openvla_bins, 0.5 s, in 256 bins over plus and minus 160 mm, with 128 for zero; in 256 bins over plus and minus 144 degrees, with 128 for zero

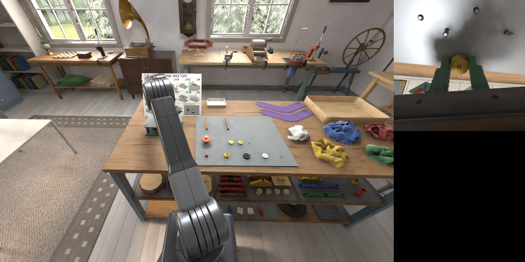R -209 -115 1022, 0 75 66, -98 11 -13, 27. Base. Head 3 41. Camera 679, 0 -75 -66

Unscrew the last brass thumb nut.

128 129 127 128 128 128 96 128 128 128 128 128
